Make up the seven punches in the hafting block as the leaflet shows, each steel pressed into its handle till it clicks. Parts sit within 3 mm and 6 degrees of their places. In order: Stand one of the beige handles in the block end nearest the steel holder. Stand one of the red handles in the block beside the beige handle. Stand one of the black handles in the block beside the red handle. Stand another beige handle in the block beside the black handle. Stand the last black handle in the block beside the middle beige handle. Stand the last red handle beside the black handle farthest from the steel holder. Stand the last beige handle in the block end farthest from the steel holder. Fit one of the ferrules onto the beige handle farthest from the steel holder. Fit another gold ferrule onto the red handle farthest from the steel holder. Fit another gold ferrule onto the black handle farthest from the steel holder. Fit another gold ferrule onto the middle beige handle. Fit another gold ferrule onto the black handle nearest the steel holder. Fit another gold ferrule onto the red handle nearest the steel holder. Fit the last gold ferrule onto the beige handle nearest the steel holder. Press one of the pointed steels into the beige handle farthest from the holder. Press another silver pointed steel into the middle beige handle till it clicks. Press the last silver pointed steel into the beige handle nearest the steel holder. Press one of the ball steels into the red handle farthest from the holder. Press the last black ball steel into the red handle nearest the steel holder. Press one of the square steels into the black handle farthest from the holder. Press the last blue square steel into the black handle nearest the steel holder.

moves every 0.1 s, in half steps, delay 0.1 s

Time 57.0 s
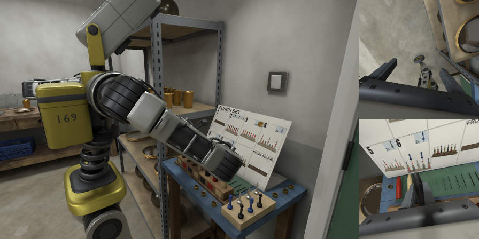C516 R527599446560568542555503417020e524565358 L384589506500600500600500492110e331524458

R482484490520498469500
R482488490520498469500
R482490490519498471500
R482490490519498471500
R482492490521498472500
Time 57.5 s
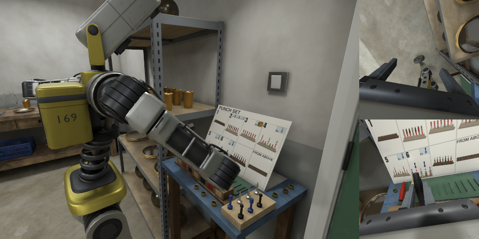C516 R522595444574541553557502418020e521569354 L384589506500600500600500492110e331524458

R481494490521498470500
R481494490520498469500
R479494489519498471500
R479494487519498471500e488510503
R481496488519498471500
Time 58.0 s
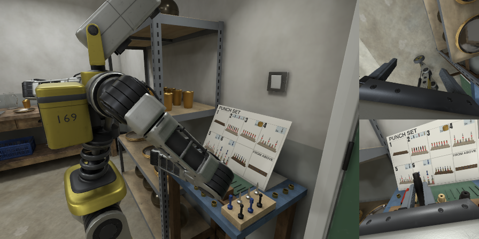C516 R517594441580509559559501420020e517573353 L384589506500600500600500492110e331524458

R482500490517498475500
R487512495511498485500
R494522498505500493500
R498518499
hold
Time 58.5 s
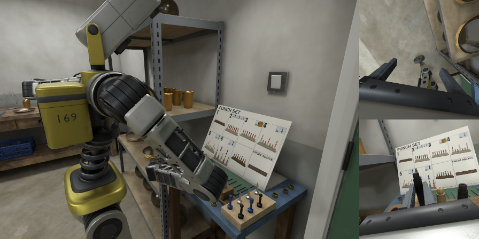C516 R514597439580493560560500420020e514576354 L384589506500600500600500492110e331524458

hold
R500506500
R500514500
R500520500
R500522500
R500528500
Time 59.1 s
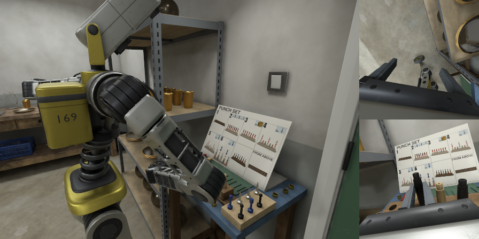C516 R514600439580493560560500420020e512577354 L384589506500600500600500492110e331524458

R500532500
R500530500
R500524500
R500514500
hold
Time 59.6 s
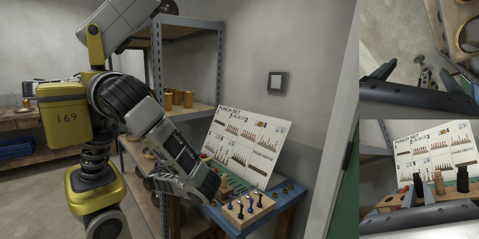C516 R514607439580493560560500420020e510579355 L384589506500600500600500492110e331524458

hold
R500500500500500500515
R500500500501500498511
hold
hold
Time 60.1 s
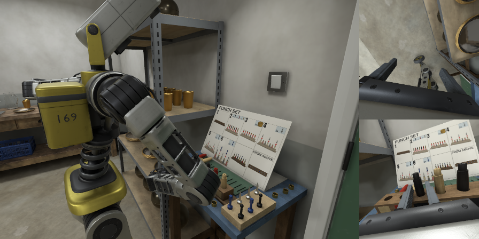C516 R514607439580492560560500420031e510579355 L384589506500600500600500492110e331524458

R500498500
R500482500
R500460500499500502504e520486498
R503436503496500505500e529478497
R505424509493500510500e529476497
R509446519489502517500e523480503
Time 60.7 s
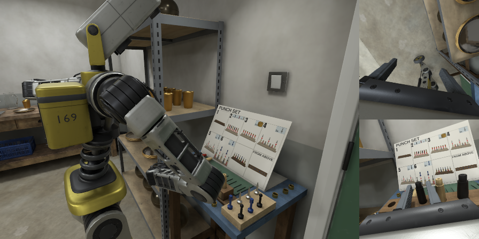C516 R514597440580496560560500420035e515575354 L384589506500600500600500492110e331524458

R511476526483502525500
R513494530481502529500
R512502529480502531500
R511506531480502531500
R510506528479502530500
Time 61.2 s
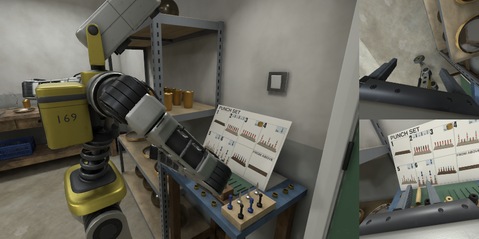C516 R518592447578526557558502419035e518572359 L384589506500600500600500492110e331524458

R510506528479502530500
R510506528480502531500
R511510526480502531500
R509512525480502531500
R508512527479502530500
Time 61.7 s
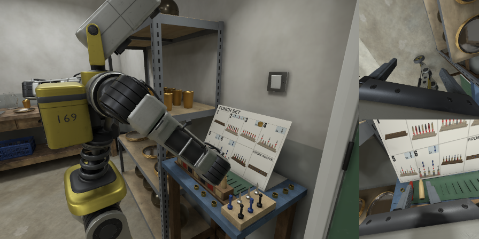C516 R520594454567557547556502417035e518569367 L384589506500600500600500492110e331524458

R506514527479502530500
R506516527480502531500
R507518525480502531500
R507518525480502531500
R507520525480502531500
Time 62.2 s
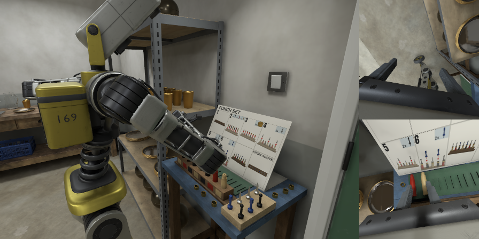C516 R522599462548581533554502416035e518566377 L384589506500600500600500492110e331524458

R506520527480502531500
R506520527479502530500
R505522524479502528500
R505520524481502529500
R505518524481504529500
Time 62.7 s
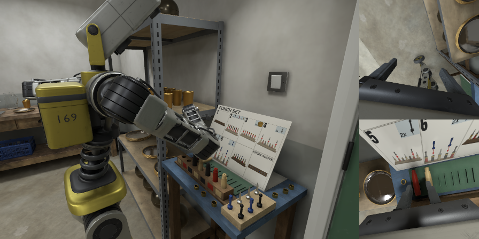C516 R524604468523596514551500414035e514560391 L384589506500600500600500492110e331524458

R504518521483502525500
R503522514490502518500
R501526507496502509500
R501518503498500504500
hold
